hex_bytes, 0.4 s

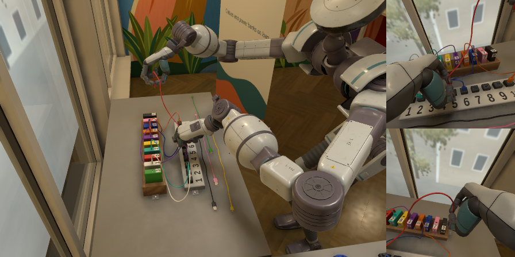R -166 639 1125, -6 93 -37, -100 -6 1, 0, tips 22 47 134, 27 67 137, 9 56 79. L -31 799 926, -17 93 33, 95 6 31, 0, tips 24 -45 133, 28 -67 136, 9 -56 78. Base. Camera 880, 0 61 79, 100 0 0

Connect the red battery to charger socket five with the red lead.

800800800800800800FFB8008008008008008008008008007E381289C800800800FFF800800800800800800800800800800800800
